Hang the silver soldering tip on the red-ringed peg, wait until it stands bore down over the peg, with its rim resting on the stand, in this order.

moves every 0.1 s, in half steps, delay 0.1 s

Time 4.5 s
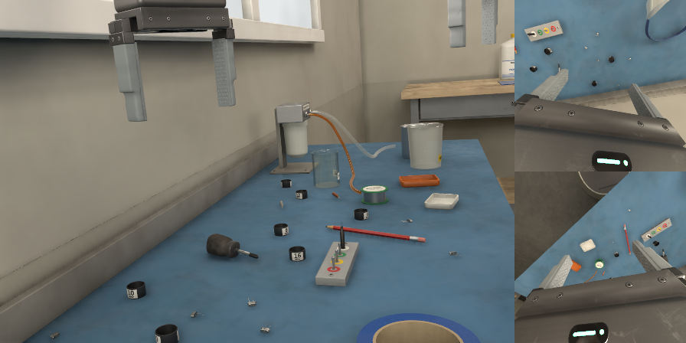C512 R582502449500600500431500428110e636437481 L478512386500600500430500428110e499443327

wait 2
L498502504500504500500
L496504510500512502500
L495506518502520502500
L493508524502526504500
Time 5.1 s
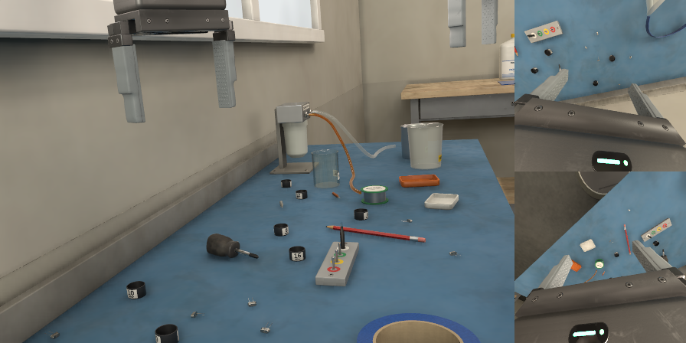C512 R582502449500600500431500428110e636437481 L478513387499600500427499432110e499443328

L491512532504534504500
L492514540504542506500
L490518548504550508500
L488522557504556508500e490514536
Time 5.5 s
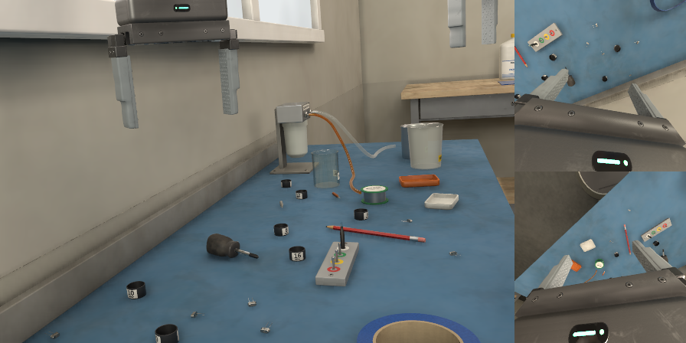C512 R582502449500600500431500428110e636437481 L476515394497600503412498452110e498444332

L489524563504562510500e488518539
L489526569505568512500e488520541
L491530574507574514500
L493534580507580514500
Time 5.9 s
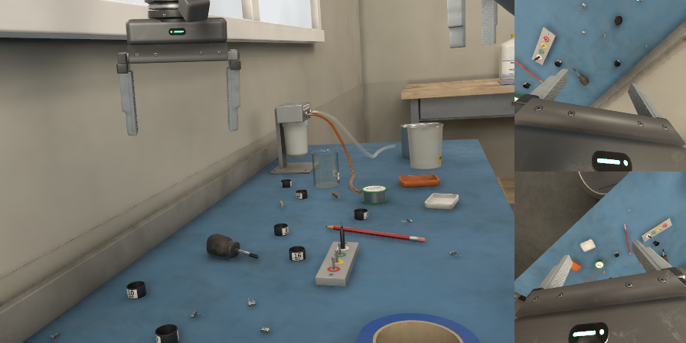C512 R581502449500600500431500428110e636437482 L474520406492599508400493494110e496447339

L496536586505584516500e490526550
L500538592505588518500e490530554
L502540598507588520500e490534552
L506542600509592522500e492536552
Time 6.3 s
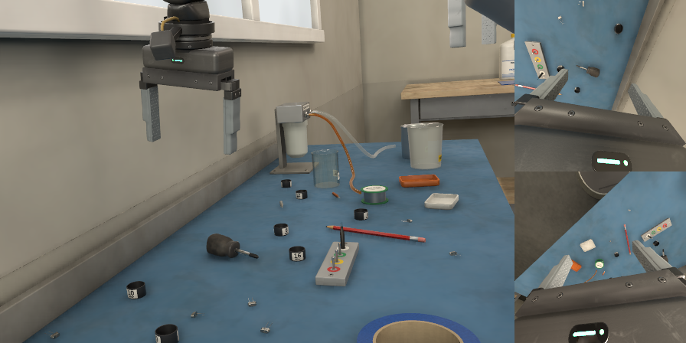C512 R582502449500600500431500428110e636437482 L474528423489598516414482548110e495452350

L512544602509592524500e492538554
L516546601509592526500e494540554
L522546603509592528500e494544554
L526548603509592530500e496548554
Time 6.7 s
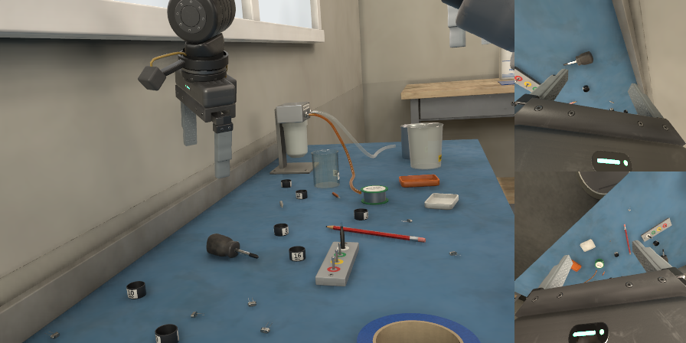C512 R582502449500600500431500428110e636437481 L476537443488595529463469588110e494459361

L528544601511588532500e498548552
L532544599513584533500e500548548
L536542595513582533500e500552546
L540542590513578533500e502552544
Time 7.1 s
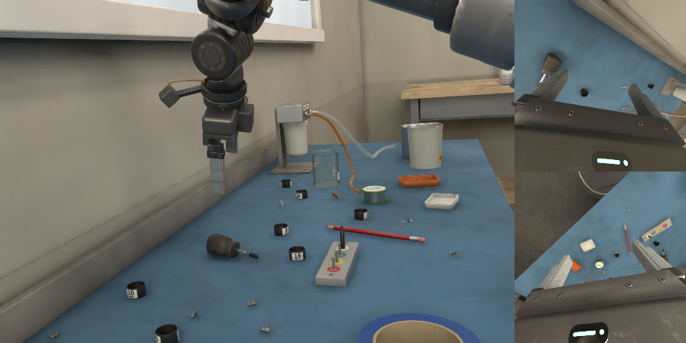C512 R582502449500600500431500428110e636437481 L482546463490590542525461589110e494469372

L542540586514574535500e504552542
L542536580516568535500e504552538
L541534574516562535500e506550536
L541530568515556533500e507546534
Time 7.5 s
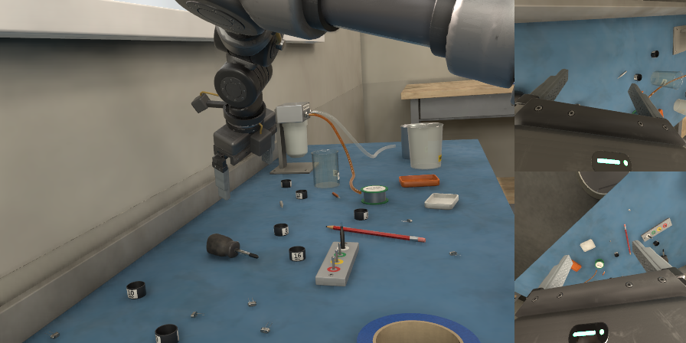C512 R582502449500600500431500428110e636437481 L490554480494584554572467561110e495479381

L539528562515552533500e509540530
L536524556513548531500e509540526
L534524549513542529500e507540524
L532518543511534526500e507536520
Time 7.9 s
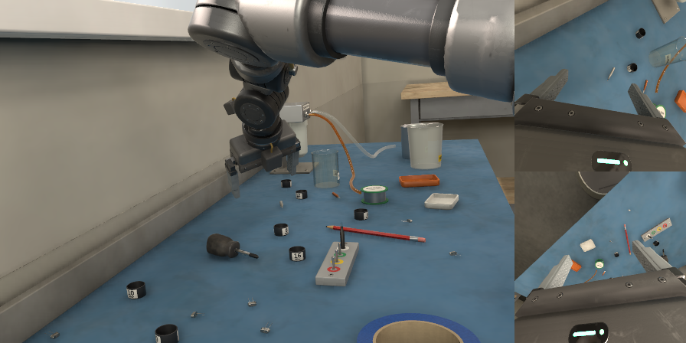C512 R582502449500600500431500428110e636437481 L498559492496577563594481528110e497487387

L528516535511528524500e507530518
L523514529509524520500e507526514
L521512525507520516500e507524512
L515508519507516512500
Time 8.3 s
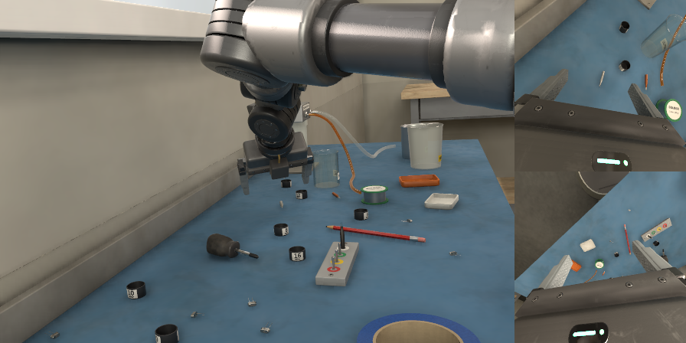C512 R582502449500600500431500428110e636437482 L503563499498573569599495509110e498493391

L511504512504510510500
L504502506502506506500
hold
hold
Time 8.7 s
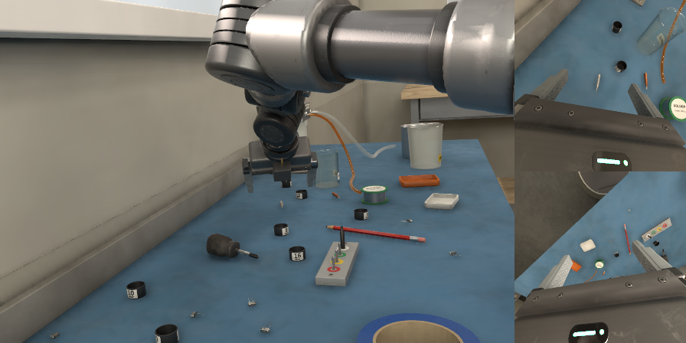C512 R582502449500600500431500428110e636437481 L505563501498571571600500502110e499495392

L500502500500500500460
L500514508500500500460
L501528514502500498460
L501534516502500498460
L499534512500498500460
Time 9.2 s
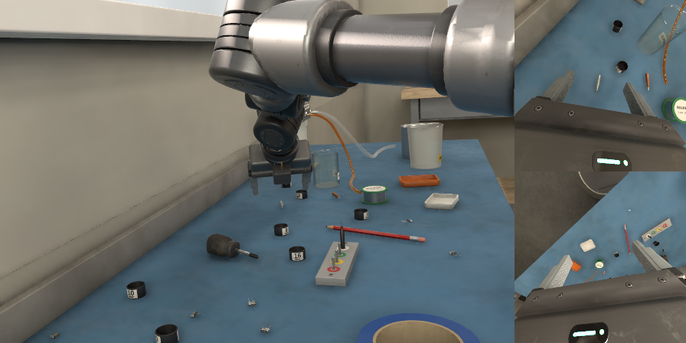C512 R582502449500600500431500428110e636437481 L505566502499571571600500502083e500498394

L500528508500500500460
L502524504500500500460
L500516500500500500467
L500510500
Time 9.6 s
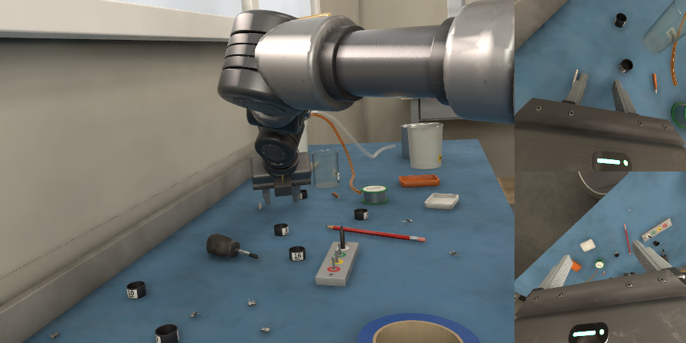C512 R582502449500600500431500428110e636437481 L505572504499571571600499502038e502502396

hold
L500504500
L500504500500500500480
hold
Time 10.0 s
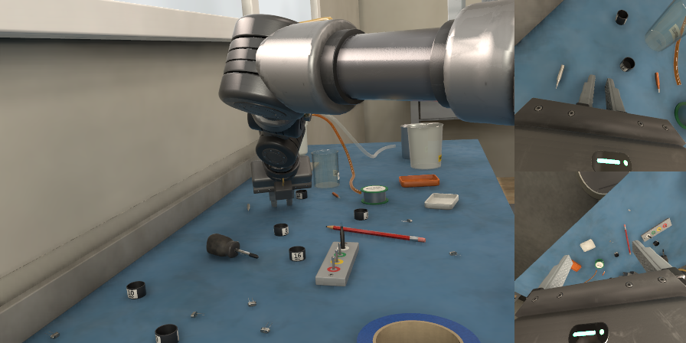C512 R582502449500600500431500428110e636437481 L505573504499570571600500502020e502503396

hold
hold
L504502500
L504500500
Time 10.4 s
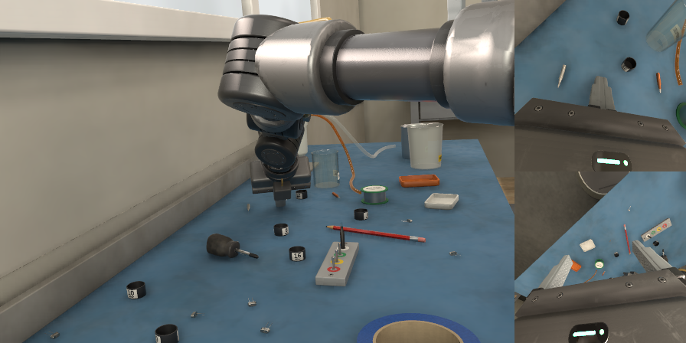C512 R581502449500600500431500428110e635437482 L505573504498570571600500502000e502503396

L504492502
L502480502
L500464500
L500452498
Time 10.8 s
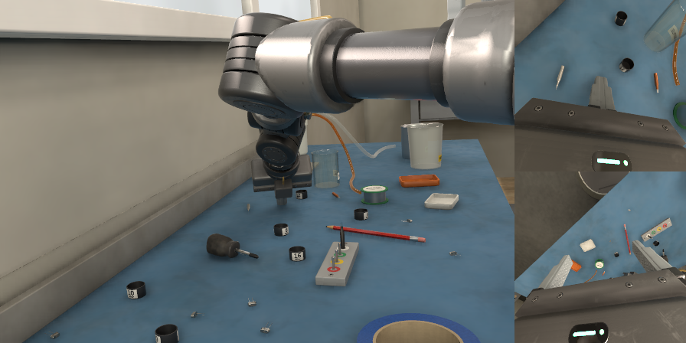C512 R582502449500600500431500428110e636437481 L505572504499571571600500502000e502502396

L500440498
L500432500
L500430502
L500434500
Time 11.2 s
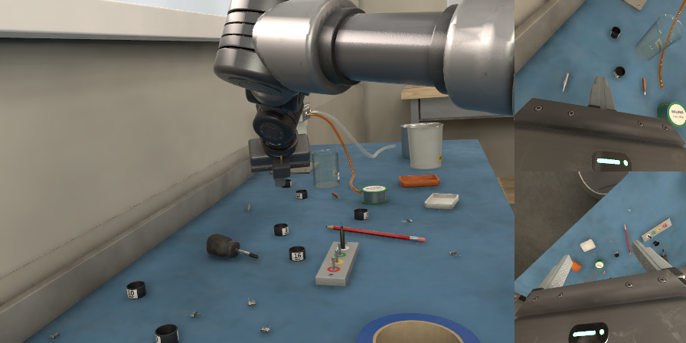C512 R582502449500600500431500428110e636437481 L505561504499570571600500502000e501495394

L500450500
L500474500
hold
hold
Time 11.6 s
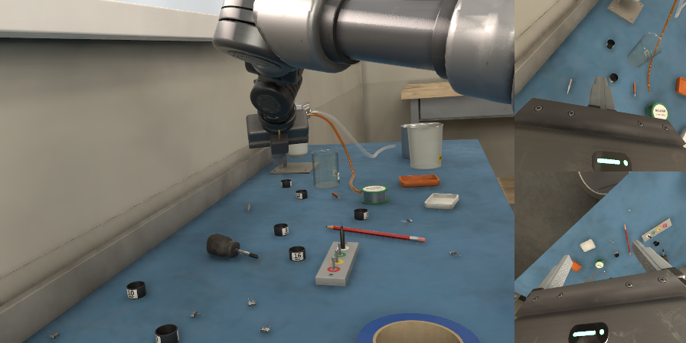C512 R582502449500600500431500428110e636437481 L505551504499570571600500502000e502489394

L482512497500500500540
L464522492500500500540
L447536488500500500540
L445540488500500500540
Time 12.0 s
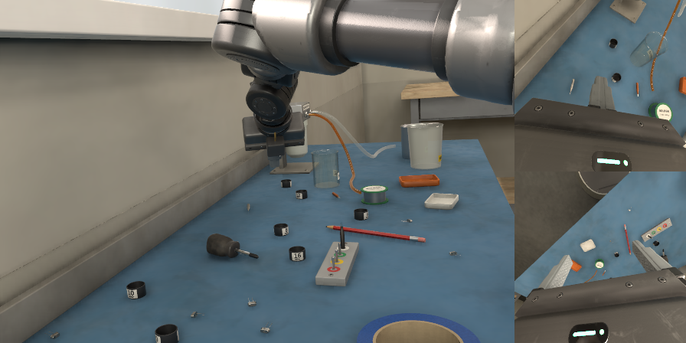C512 R582502449500600500431500428110e636437481 L502553504499571571600500502000e501491393

L447546488500500500540
L456542490500500500534
L464538492
L472528493
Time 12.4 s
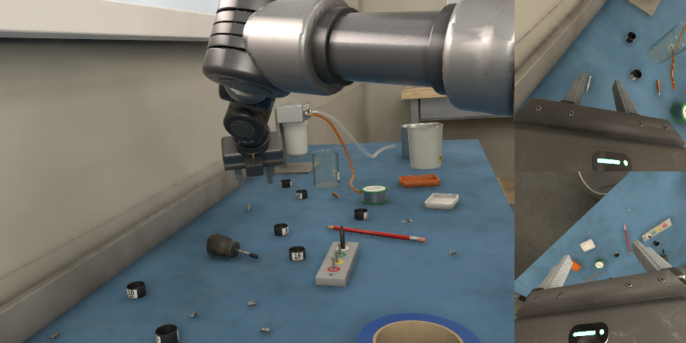C512 R582502449500600500431500428110e636437481 L492561502499571571600500502055e498497391

L484518495
hold
hold
hold
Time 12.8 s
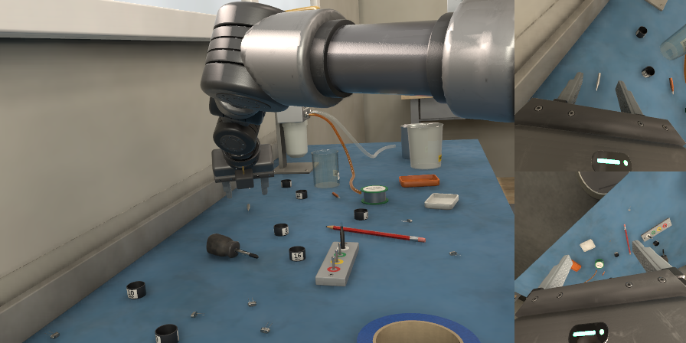C512 R582502449500600500431500428110e636437481 L488565501499571571600499502060e498500391

hold
L500508510500500500460
L499518518
L499526520500500502500
L499528514
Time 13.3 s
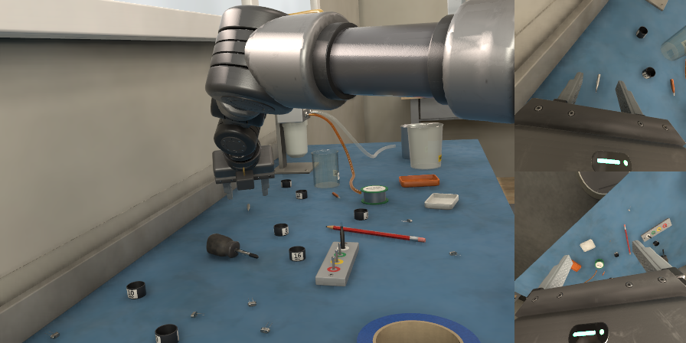C512 R582502449500600500431500428110e636437481 L488567502499571571600499502055e499502393

L500524508
L500520502
L500514500
L500510500
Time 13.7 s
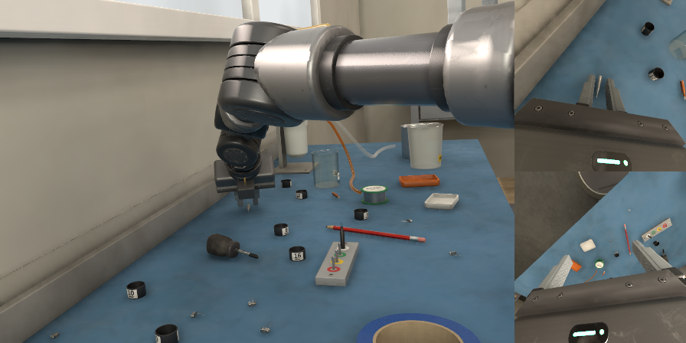C512 R582502449500600500431500428110e636437481 L488572504498571571600500502020e501505395

hold
L500502500
L500500500500500500480
hold
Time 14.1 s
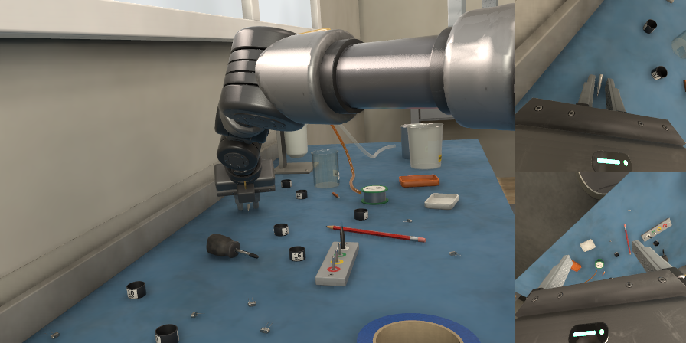C512 R582502449500600500431500428110e636437481 L488573504498571571600500502020e501506395

hold
hold
hold
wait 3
L500488500
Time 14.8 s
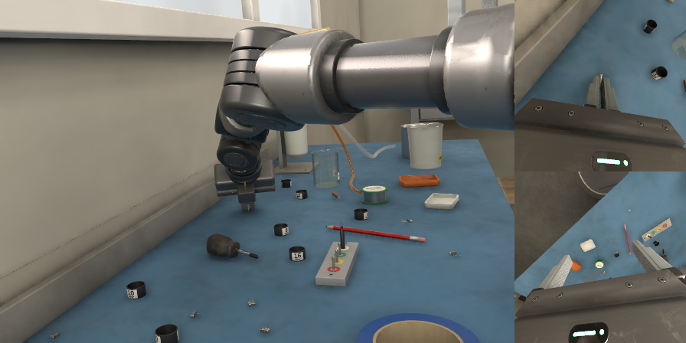C512 R582502449500600500431500428110e636437481 L488573504498571571600500502005e501506395

L500472500
L500454500
L502446498
L500436498
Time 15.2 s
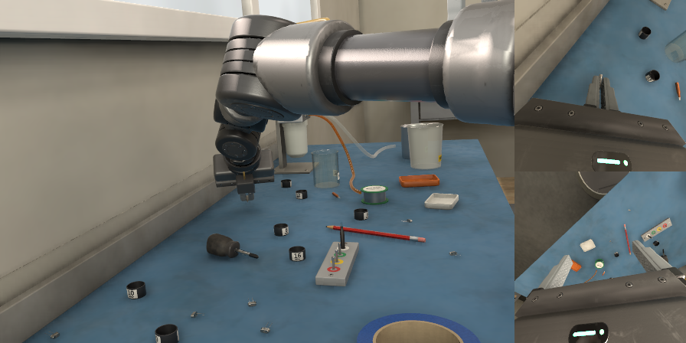C512 R582502449500600500431500428110e636437481 L488567504498571571600500502005e501503395

L500428500
L498430500
L500438500
L500462500
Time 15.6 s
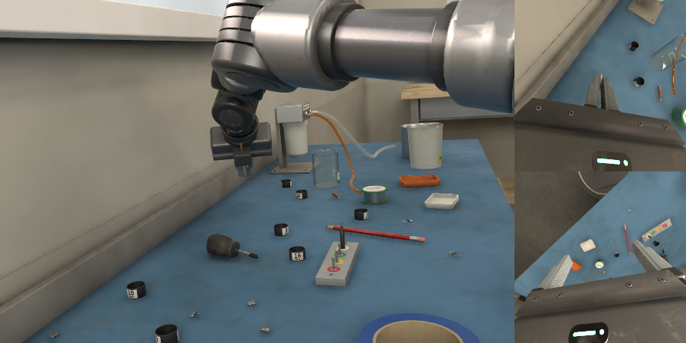C512 R582502449500600500431500428110e636437481 L488554504498571571600500502005e501495394

L500484500
hold
hold
L507508470488488493500
